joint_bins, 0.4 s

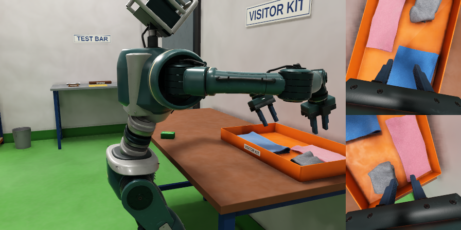R joints 88 40 -89 79 -98 68 -42, 619 -207 161, 35 14 -93, 93 -15 33, 33. L joints 80 26 -82 82 -99 63 -36, 579 33 141, 28 -39 -88, -96 -4 -28, 49. Torso joints 409. Base. Camera -249 -1028 434, 32 93 -20, 95 -33 -1

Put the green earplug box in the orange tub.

130 134 137 148 141 133 160 76 123 181 132 183 150 145 107 146 128 128 128 128
